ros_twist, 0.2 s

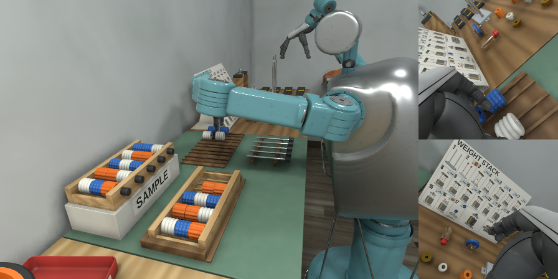R 440 -282 317, 0 0 -100, 100 0 0, 96, tips 15 -12 123, 21 106 124, 4 106 125. L 614 76 80, -1 0 -100, -30 95 0, 29, tips 15 -17 124, 15 -77 126, 6 -43 74. Base. Camera -10 939 447, 58 -73 -37, -80 -60 -7

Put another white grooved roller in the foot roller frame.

right_twist: {linear: {x: 0.000, y: 0.000, z: 0.000}, angular: {x: 0.00, y: 0.00, z: 0.00}}
right_gripper: {position: 0.096}
right_thumb: {thumb_x: 0.000, thumb_y: 0.000, thumb_z: 0.000}
right_index: {index_x: 0.000, index_y: 0.000, index_z: 0.000}
right_middle: {middle_x: 0.000, middle_y: 0.000, middle_z: 0.000}
left_twist: {linear: {x: 0.007, y: -0.009, z: 0.001}, angular: {x: 0.00, y: 0.00, z: 0.00}}
left_gripper: {position: 0.029}
left_thumb: {thumb_x: 0.000, thumb_y: 0.000, thumb_z: 0.000}
left_index: {index_x: 0.000, index_y: 0.000, index_z: 0.000}
left_middle: {middle_x: 0.000, middle_y: 0.000, middle_z: 0.000}
cmd_vel: {linear: {x: 0.000, y: 0.000}, angular: {z: 0.00}}
